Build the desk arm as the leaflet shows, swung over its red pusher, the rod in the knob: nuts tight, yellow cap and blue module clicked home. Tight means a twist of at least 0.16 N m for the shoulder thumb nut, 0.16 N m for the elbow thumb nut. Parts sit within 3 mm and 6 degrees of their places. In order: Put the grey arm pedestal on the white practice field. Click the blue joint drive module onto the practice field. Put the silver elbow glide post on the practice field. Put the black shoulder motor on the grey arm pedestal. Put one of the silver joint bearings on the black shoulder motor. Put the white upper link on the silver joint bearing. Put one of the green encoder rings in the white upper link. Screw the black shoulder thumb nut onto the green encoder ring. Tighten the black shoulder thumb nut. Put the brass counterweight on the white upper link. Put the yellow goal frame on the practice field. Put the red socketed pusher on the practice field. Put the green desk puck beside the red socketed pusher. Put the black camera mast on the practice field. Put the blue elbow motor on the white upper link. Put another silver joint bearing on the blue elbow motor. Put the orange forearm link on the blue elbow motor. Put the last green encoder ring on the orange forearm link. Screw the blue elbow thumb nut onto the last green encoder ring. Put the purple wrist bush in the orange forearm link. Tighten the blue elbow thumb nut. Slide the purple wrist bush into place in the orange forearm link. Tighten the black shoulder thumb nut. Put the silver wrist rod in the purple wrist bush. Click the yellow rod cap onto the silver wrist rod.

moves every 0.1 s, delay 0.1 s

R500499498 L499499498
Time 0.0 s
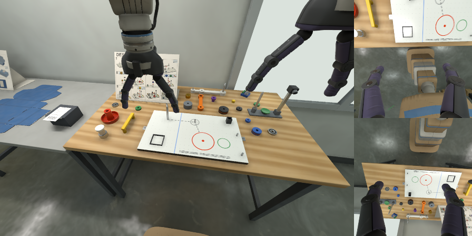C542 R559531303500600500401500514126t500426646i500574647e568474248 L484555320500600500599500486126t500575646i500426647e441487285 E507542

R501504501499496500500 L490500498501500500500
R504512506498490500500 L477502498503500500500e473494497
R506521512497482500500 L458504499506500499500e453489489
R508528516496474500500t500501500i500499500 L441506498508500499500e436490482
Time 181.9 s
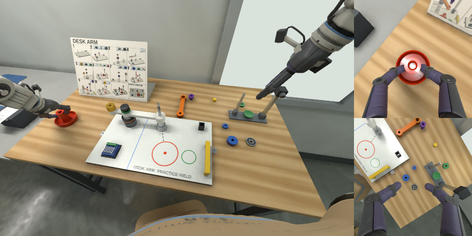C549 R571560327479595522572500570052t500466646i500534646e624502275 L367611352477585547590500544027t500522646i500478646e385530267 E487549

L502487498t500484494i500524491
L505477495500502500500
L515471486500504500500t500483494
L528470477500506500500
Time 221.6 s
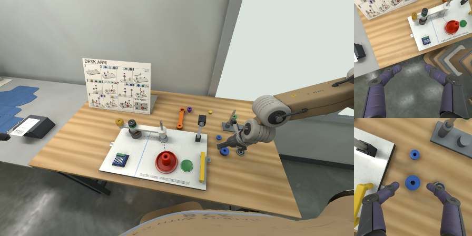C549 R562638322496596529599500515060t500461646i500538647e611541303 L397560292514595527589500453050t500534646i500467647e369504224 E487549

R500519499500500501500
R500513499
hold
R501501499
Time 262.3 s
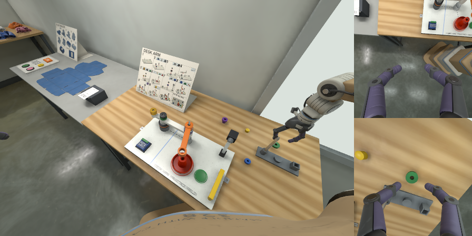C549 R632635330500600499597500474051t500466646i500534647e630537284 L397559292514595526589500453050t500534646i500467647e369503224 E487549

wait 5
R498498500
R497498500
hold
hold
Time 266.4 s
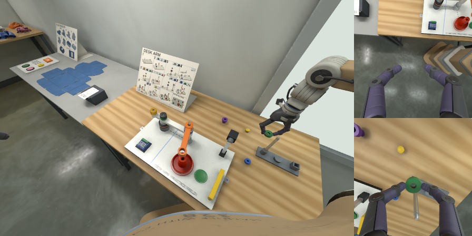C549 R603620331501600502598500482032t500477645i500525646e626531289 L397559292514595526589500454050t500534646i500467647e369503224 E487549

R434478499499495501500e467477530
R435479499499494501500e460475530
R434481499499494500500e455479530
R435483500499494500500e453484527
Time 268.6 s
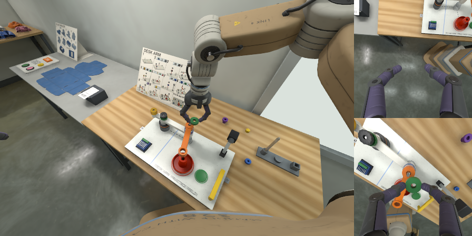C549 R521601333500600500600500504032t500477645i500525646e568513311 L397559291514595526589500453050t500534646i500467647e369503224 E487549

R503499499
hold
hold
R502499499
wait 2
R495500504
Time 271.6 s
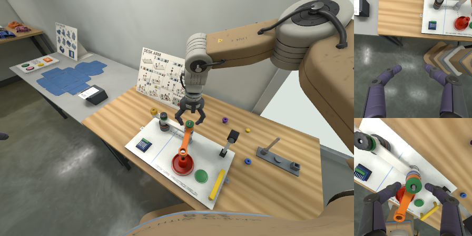C549 R517610337500600500600500504052t500466646i500534646e562519313 L397559291514595526589500453050t500534646i500467647e369503224 E487549

R503483499
R510478503
R521479509500499500500
R536486515t500501500i500498500
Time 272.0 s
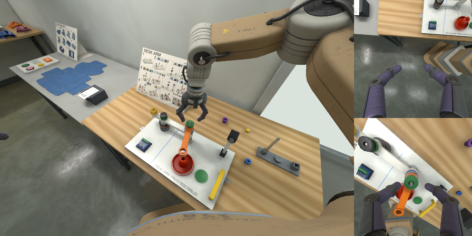C549 R520604338500600500600500504052t500465646i500534646e564516312 L397559291514595527589500453050t500534646i500467647e369503224 E487549

R551496518t500505500i500492499
R560507514t500501500i500498500
R563514507t500505500i500493499
R562520499t500501500i500499500
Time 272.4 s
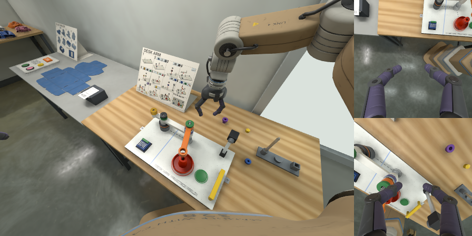C549 R541604344499600500600501505045t500468646i500530646e578514311 L397559291514595526589500453050t500534646i500467647e369503224 E487549

R559524490t500505499i500493499
R555526481500500499500t500500501i500502501
R551528473t500499501
R546529466t500498501
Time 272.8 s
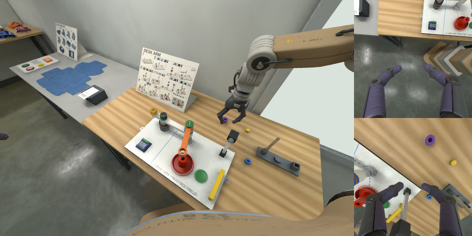C549 R565615339500600500600500505039t500471646i500527646e599520307 L397559291514595527589500453050t500534646i500467647e369503224 E487549

R541528459e545525477
R536527454e542527474
R531526450e537524472
R523522454e529523474
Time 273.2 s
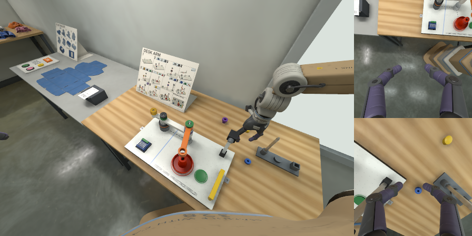C549 R581628322500600500600500505043t500469646i500530647e618529297 L397559291514595526588500453050t500534646i500467647e369504224 E487549

R515516462
R508509475
R503503488
hold
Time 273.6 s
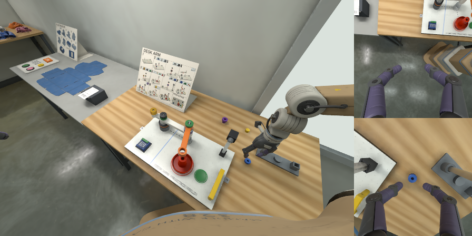C549 R587634308500600500600500505043t500469646i500530647e627536288 L397559292514595526589500453050t500534646i500467647e369503225 E487549

hold
hold
hold
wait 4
R499499500
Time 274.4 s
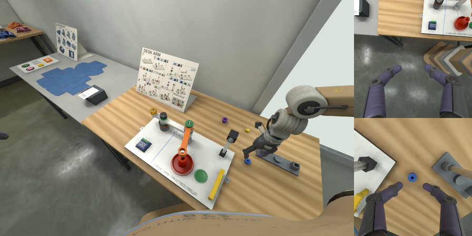C549 R587634308500600500600500505043t500469646i500530647e627536288 L397559292514595526589500453050t500534646i500467647e369503224 E487549

R499499500500499500500
hold
hold
R499508499
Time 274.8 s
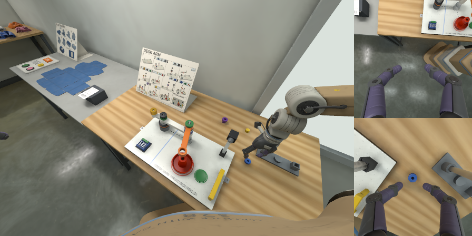C549 R586634308500600500600500505043t500469646i500530647e627536288 L397559292514595526589500453050t500534646i500467647e369503224 E487549

R499518499
R500523499
R500523499
R500518499
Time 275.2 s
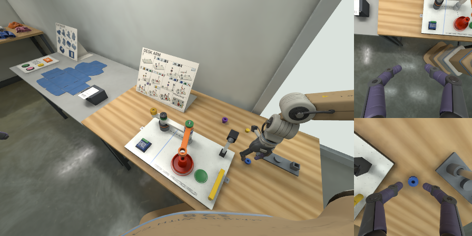C549 R586643308500600500600500506043t500469646i500530647e625540291 L397559292514595526589500453050t500534646i500467647e369503224 E487549

R500512499e500510500
R500505499
hold
hold
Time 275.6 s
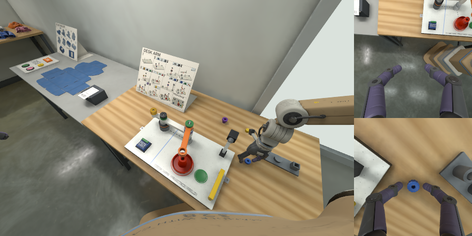C549 R586646308500600500600500506043t500469646i500530647e625543291 L397559292514595526589500453050t500534646i500467647e369503224 E487549

Rt500506500i500495500
R500499499
Ri500495500
Rt500506500i500495500
Rt500506500i500495500
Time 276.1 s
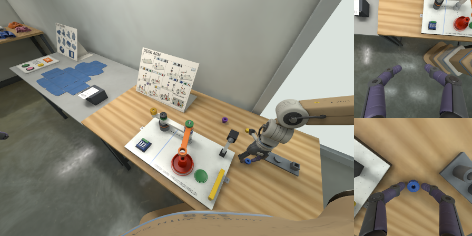C549 R586646308500600500600500505034t500475646i500525647e625543291 L397559292514595526589500453050t500534646i500467647e369503224 E487549

Rt500506500i500495500
Rt500506500i500495500
Rt500505498i500493498
Rt500512495i500481493
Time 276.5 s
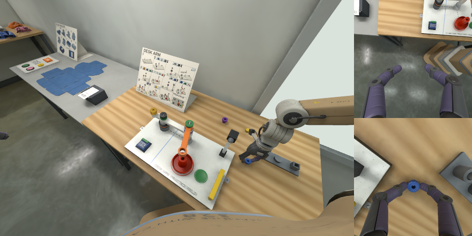C549 R586646308500600500600500505024t500481647i500522647e625543291 L397559292514595526589500453050t500534646i500467647e369503224 E487549

Rt500519491i500470486
Rt500522490i500467484
Rt500522490i500467484
hold
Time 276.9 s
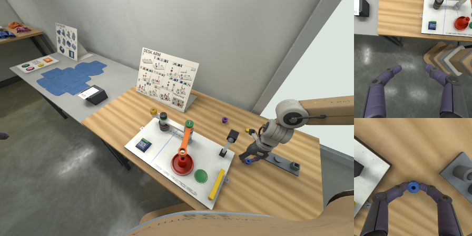C549 R586646308500600500600500505021t500482646i500520646e625543291 L397559292514595526589500453050t500534646i500467647e369503224 E487549

Rt500520491i500471486
Rt500513495i500480492
R500496499t500511496i500483494
R500484501
R498471506500499500500i500483494
R492459520500497500500t500513495i500481493
R485454534500496500500t500515494i500478491
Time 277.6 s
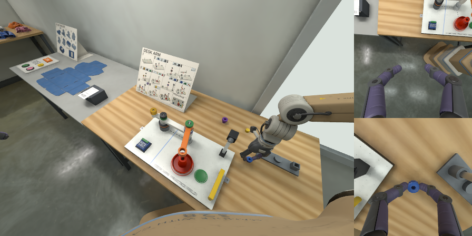C549 R585639311500600500600500506021t500482646i500520646e625539290 L397559292514595526589500453050t500534646i500467647e369503224 E487549

R476454544500494499500t500517493i500474489
R468458547499493499500t500520491i500471486e461473533
R459463545499493500500t500522490i500468484e451470534
R453466539500493500500t500521491i500470486e448470529
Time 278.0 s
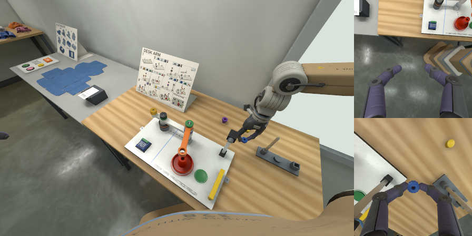C549 R577623327500600500599500514021t500482646i500520646e616531299 L397559292514595526589500453050t500534646i500467647e369503224 E487549

R446468530501493500500t500514495i500479492e444472524
R441471521501493500500t500511496i500483494
R436474509501493500500
R435478498501493500500i500483494e442484509
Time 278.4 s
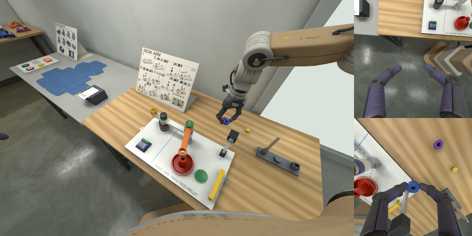C549 R555610341500600500597500524021t500482646i500520646e594520309 L397559291514595526589500454050t500534646i500467647e369503224 E487549

R436482486500493500500e446483503
R440484478500494500500
R452489475500496501500
R467493480500497501500
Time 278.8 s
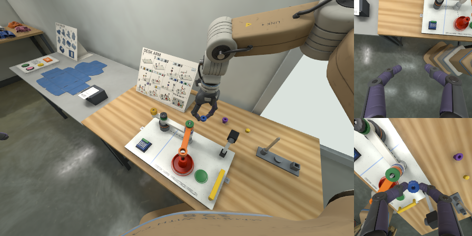C549 R528602337501600500594499533021t500482646i500520646e572513311 L397559291514595526589500454050t500534646i500467647e369503224 E487549

R484496488
R495498495
hold
hold
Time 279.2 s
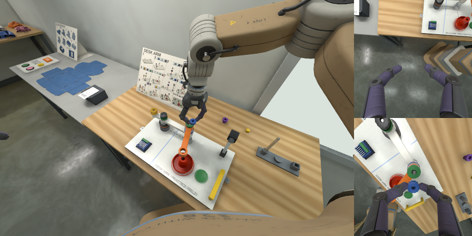C549 R519600332501600500593499536021t500482646i500520646e566513311 L397559292514595526589500453050t500534646i500467647e369503224 E487549

hold
hold
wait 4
R503499499
hold
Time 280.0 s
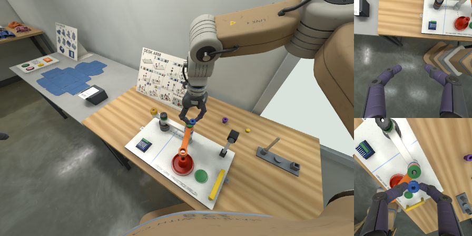C549 R519600332500600500593500536021t500482646i500520646e566513311 L397559291514595526589500453050t500534646i500467647e369503224 E487549

hold
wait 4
R499499505
R496501511
R496505512
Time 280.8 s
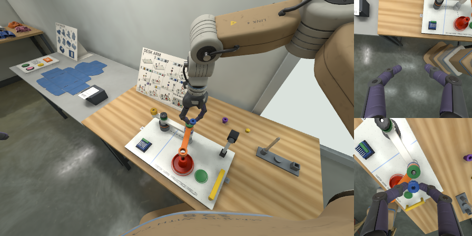C549 R518601334500600500593500536021t500482646i500520646e564513311 L397559291514595527589500453050t500534646i500467647e369503224 E487549

R497508510
R499508505
R501507501
R502506499
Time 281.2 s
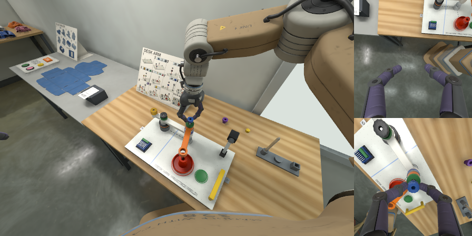C549 R517604337500600500593500536021t500482646i500520646e562515312 L397559291514595526589500454050t500534646i500467647e369503224 E487549

R502505498
R501503498
hold
Rt500512495i500481492
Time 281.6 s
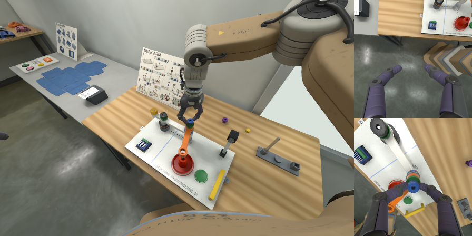C549 R517606337500600500593500536021t500482646i500520646e562517312 L397559291514595526589500453050t500534646i500467647e369503224 E487549

Rt500515494i500477490
Rt500517493i500474489
Rt500520492i500471487
Rt500522490i500468484
Rt500524489i500465482
R502499499500504500500
R502499499500524500500
R502499499500546500500e498504501
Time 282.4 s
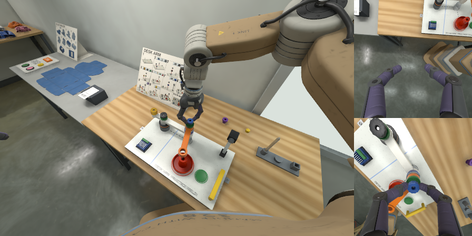C549 R517606337500600500597500523020t500483646i500519646e562518312 L397559291514595526589500453050t500534646i500467647e369503224 E487549

R502500498500558500500t500521490i500468484e498501500
R501500498501560500500t500522489i500467483e498501500
R501499498501559500500t500523489i500465482e497501500
R501499499500560500500e497502500
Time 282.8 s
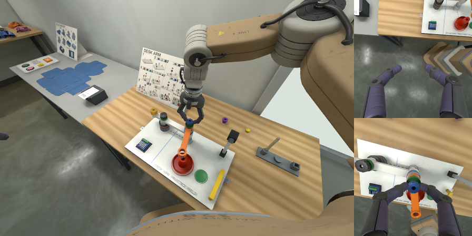C549 R517606337501600500588500452020t500483645i500520646e562518312 L397559291514595527589500453050t500534646i500467647e369503224 E487549

R501500499500561501500e497501500
R501499500500561501500e498500500
R500499500501561500500
R499499500501560500500e496502500
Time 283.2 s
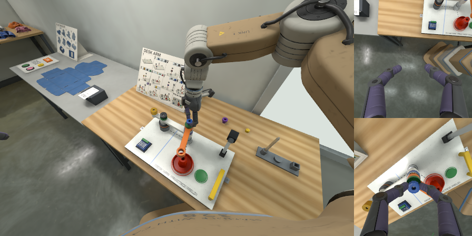C549 R517606337500600500518500402020t500483645i500520646e562518313 L397559292514595527589500453050t500534646i500467647e369503224 E487549

R499499501500559501500e497499499
R499499501500559501500e498501500
R499499502501560500500e497501500
R498499501501561500500e497501500
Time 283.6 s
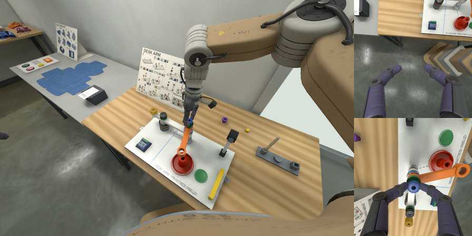C549 R517606337500600499438500422020t500483645i500520646e561518313 L397559292514595527589500454050t500534646i500467647e369503225 E487549

R498499501501561501500e498500500
R498499501501560501500e499501500
R498499501501560501500e498501500
R498499501500560501500e497501500
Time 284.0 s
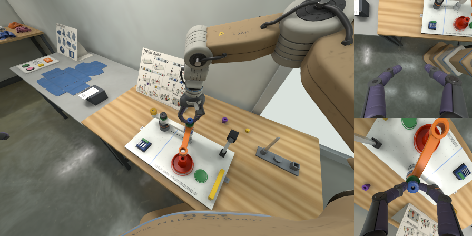C549 R517606337500600500400500497020t500481646i500518646e562518313 L397559292514595526589500454050t500534646i500467647e369503225 E487549

R499499501500561501500e498501500
R499500500501556500500t500519492i500475488e498501500
R500499500501536500500t500507498i500491497
R500499500500511501500t500499500i500501500
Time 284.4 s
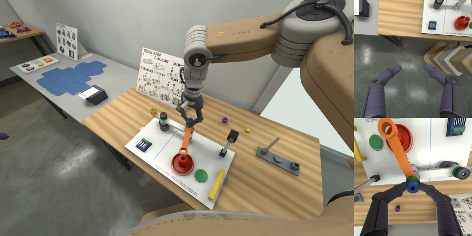C549 R517606337501600500430500571020t500481646i500518646e561518313 L397559292514595526589500453050t500534646i500467647e369503224 E487549

R501499499500480501500t500497500i500503500
R501499499500455500500t500496500i500505500e495490496
R501499499500444500500t500494499i500508500
R501499500500442501500t500494500i500506501
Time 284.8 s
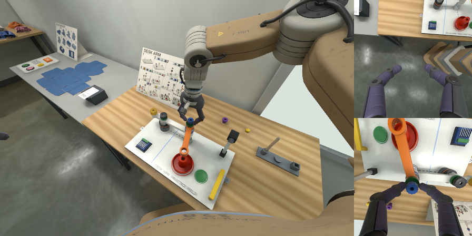C549 R517606337500600500405501532031t500475646i500523646e560515311 L397559291514595526589500453050t500534646i500467647e369503224 E487549

R501498499500441501500t500496500
R502498499500441500500t500499500
R502498499500442500500t500501500
R501499498500442500500e497499499
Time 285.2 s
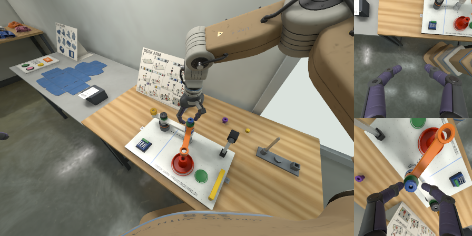C549 R517606337500600499409500459038t500472646i500526647e560512310 L397559291514595526589500453050t500534646i500467647e369503224 E487549

R501499499500443501500
R502499499500443500500e499501500
R501498499501443500500e499503501
R501499499500442500500
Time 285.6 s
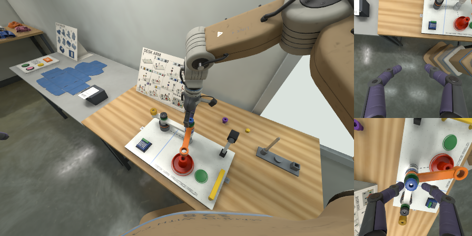C549 R517606337500600500469500405037t500473646i500526647e559511310 L397559291514595526589500453050t500534646i500467647e369503224 E487549

R501499499500442500500e497499499
R501498499500442500500e499501500
R502498499500443500500
R502499499500441500500e499501500
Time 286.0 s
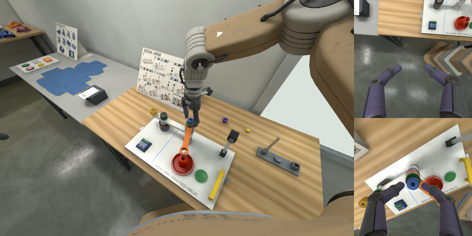C549 R517606337500600500559500419037t500473646i500526647e559510309 L397559291514595526589500453050t500534646i500467647e369503224 E487549

R502499499500442500500e500505502
R502499499500442501500
R501498499500443501500e498498499
R501498498500442500500t500505500i500494500e497501500
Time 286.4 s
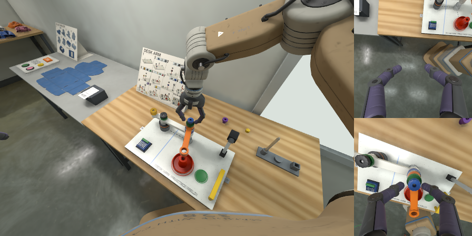C549 R517606337500600500598500480037t500473646i500526647e559511310 L397559291514595526589500453050t500534646i500467647e369503224 E487549

R501498499500442500500e498503501
R501499499500447500500t500505500
R501499499500466501500t500505500i500500499
R501499499500487500500t500505500
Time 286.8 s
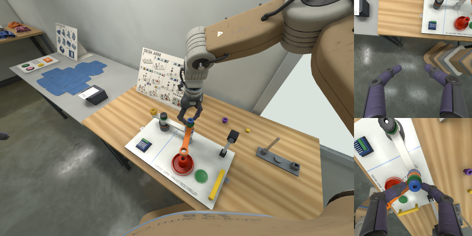C549 R517606337500600500582500558028t500479646i500524647e559510309 L397559291514595526589500453050t500534646i500467647e369503224 E487549

Rt500505500
Rt500505500
Rt500505500
R502499499500504500500t500501500i500498500
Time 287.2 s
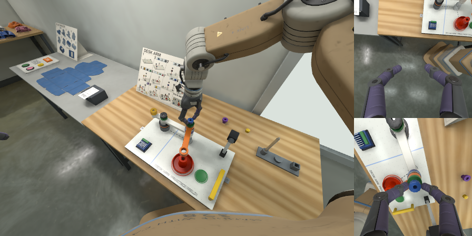C549 R517606337500600500581500559025t500484646i500526647e558509309 L397559291514595526589500454050t500534646i500467647e369503224 E487549

R502499499500523500500t500509496i500484495
R502499499501544500500t500517492i500471489
R502499499501556500500t500524487i500464483
R501499498500559500500i500466484
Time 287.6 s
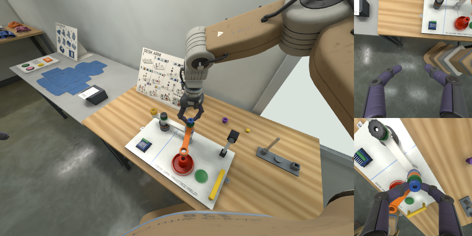C549 R517606337500600500598500520021t500485646i500523646e560511310 L397559291514595526589500453050t500534646i500467647e369503224 E487549

R501499498500557500500t500524488i500466484
R502498498500558500500
R502498498500558500500
R502499498500557500500e499505501
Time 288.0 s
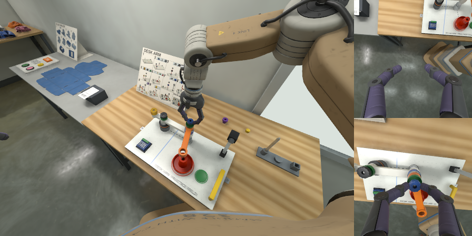C549 R517606337500600500581500441020t500485646i500522646e562516312 L397559291514595526589500453050t500534646i500467647e369503224 E487549

R502499498500558500500
R502498498500557500500e497501500
R502499499500558500500e497498499
R501499499500558500500
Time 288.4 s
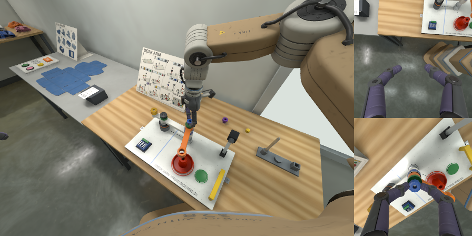C549 R517606337500600500510500401020t500485646i500522646e562518312 L397559291514595527589500453050t500534646i500467647e369503224 E487549

R501498499500558500500e497501500
R501498499500558500500e497500500
R500499500500557500500e496499499
R500499500500557500500e497499499
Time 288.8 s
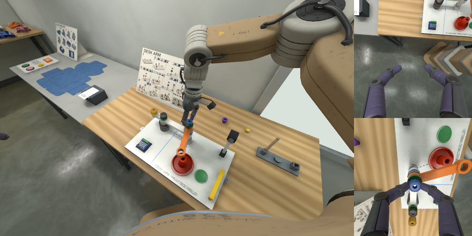C549 R517606337500600500432500427020t500485646i500522646e562518313 L397559291514595527589500453050t500534646i500467647e369503224 E487549

R500498500501557500500
R499498500501558500500e498501500
R499499501500557501500e498500500
R498499501501557501500e498501500
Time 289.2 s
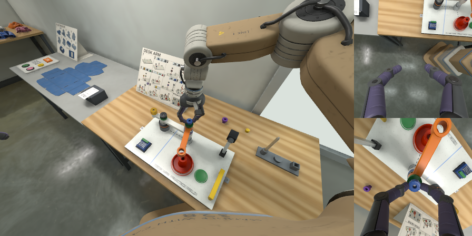C549 R517606337501600500400501501020t500485646i500522646e561518313 L397559292514595526589500454050t500534646i500467647e369503224 E487549

R498499501501557501500e498501500
R498499500501554501500t500520491i500475490e498501500
R498499500500536501500t500507497i500492497
R498499501500510501500t500499500i500502500
